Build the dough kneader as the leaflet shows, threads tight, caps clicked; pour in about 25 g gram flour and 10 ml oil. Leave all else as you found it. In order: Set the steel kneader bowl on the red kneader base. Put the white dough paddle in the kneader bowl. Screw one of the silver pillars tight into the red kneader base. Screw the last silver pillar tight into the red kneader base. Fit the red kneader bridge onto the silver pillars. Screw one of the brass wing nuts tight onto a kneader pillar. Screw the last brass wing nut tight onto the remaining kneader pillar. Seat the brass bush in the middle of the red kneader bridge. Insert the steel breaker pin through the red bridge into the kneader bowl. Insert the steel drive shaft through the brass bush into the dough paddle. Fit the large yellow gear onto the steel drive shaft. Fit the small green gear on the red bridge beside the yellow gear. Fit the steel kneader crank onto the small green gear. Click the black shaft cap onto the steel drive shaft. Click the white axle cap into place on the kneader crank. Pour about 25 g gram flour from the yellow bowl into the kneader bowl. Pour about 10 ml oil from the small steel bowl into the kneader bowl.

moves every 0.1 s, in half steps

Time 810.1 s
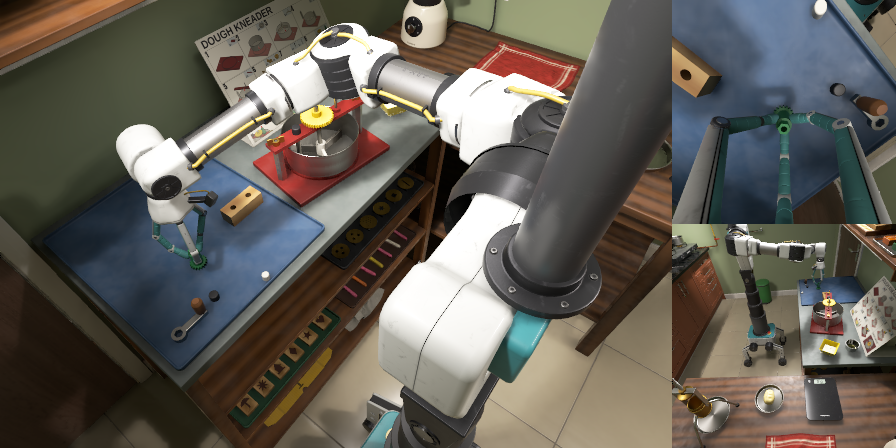C552 R410703395499600499454499411016t500485698i512508699m488508699e496608422

R504470501
R516452518
R533442538
R552436565m525482487
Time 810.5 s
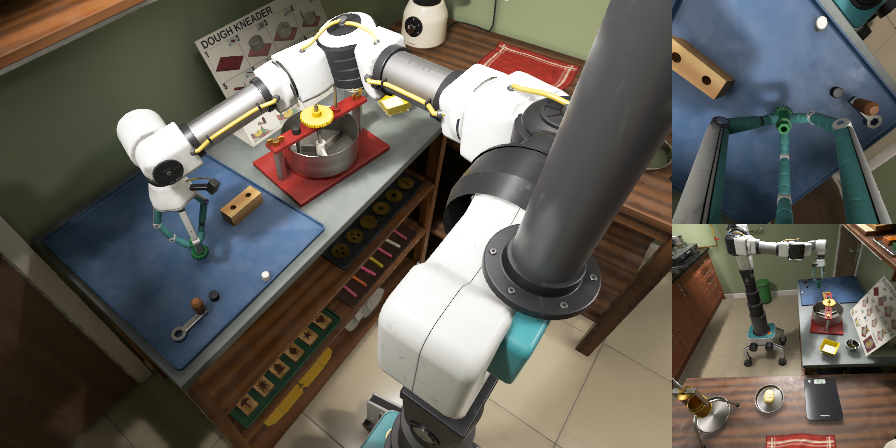C552 R413695399499600500454499411016t500485698i512508699m488508699e499605425

R564434583e576462554
R573436592e582462554
R576438595497502499500e587464550
R576440594t500521492i473483487m526482487e590468545
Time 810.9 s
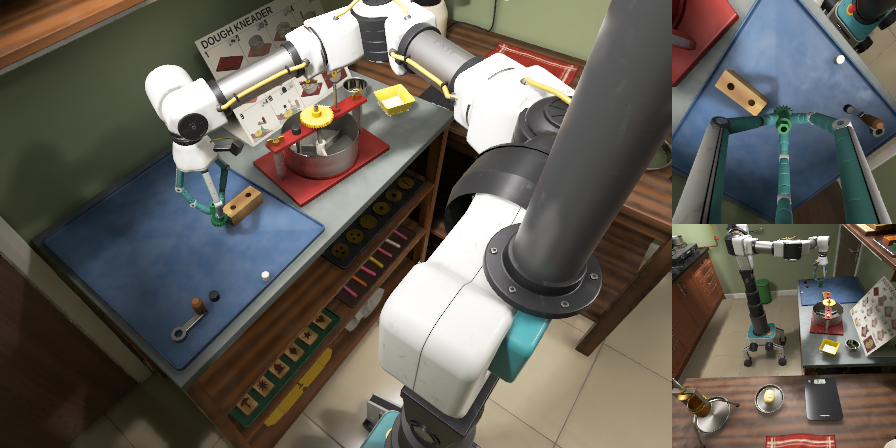C552 R425685414499600499453498412016t500485698i512508699m488507699e513599434

R574438596i473482486m527481486e588470539
R576440594500500500500t500522491i472482486e589472535
R576438595t500523491m528480485e589472531
R576438595500500500500i471481485
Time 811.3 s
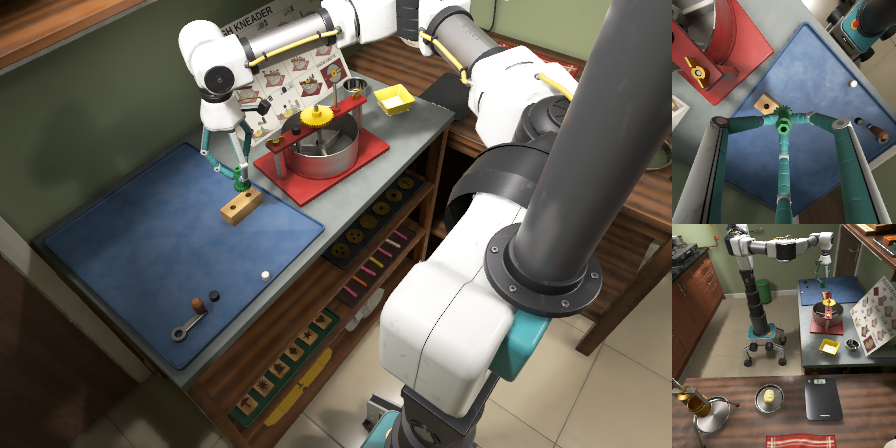C552 R438675430498600498453498412016t500485698i512507699m488507699e528594440

R576438595t500524491m529480485
R574440594498500501500m529480484
R576440594
R574438596e570480509
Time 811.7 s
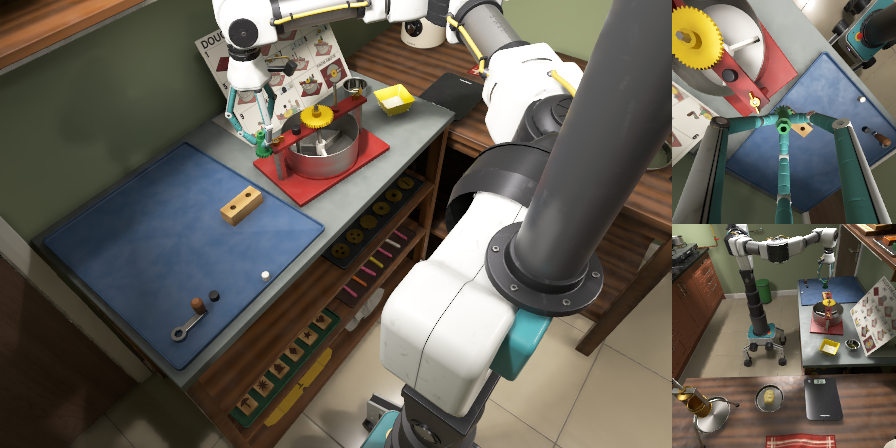C552 R448667445498600497453497412016t500485698i512507699m488507698e542590444

R576438595e567478506
R574438596499500498500e558478503
R576440594e555484502
R576442595e552490500
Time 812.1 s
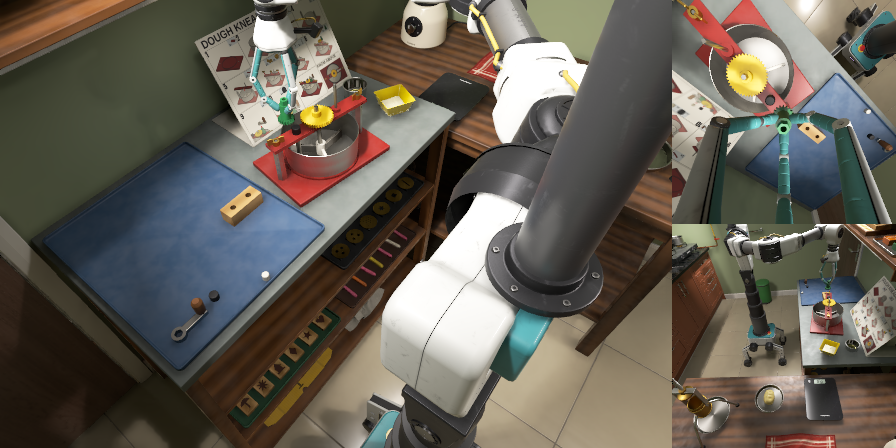C552 R463656463498600497453496412016t500485698i512507699m488507698e553587444

R577444597500500500500i471480485m529479485e548490500
R579446597e539486498
R579452597498500501500
R569458587
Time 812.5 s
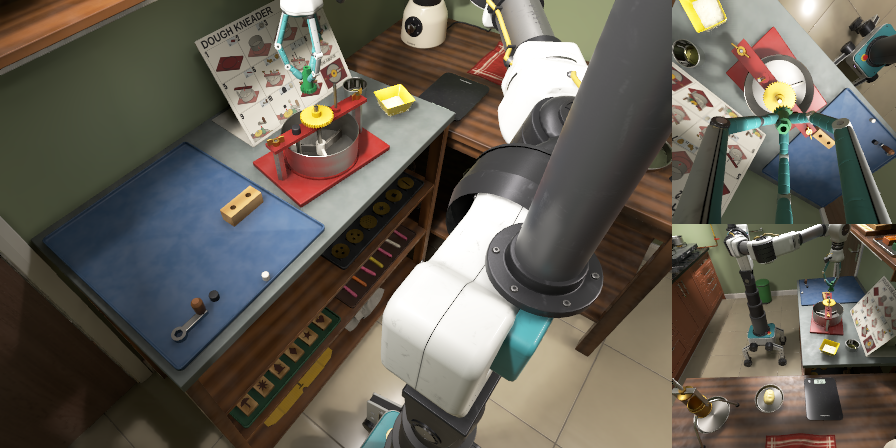C552 R476648480497600496453495412016t500485698i512507699m488507698e560585444

R559468574
R538488547
R522508524
R509516508
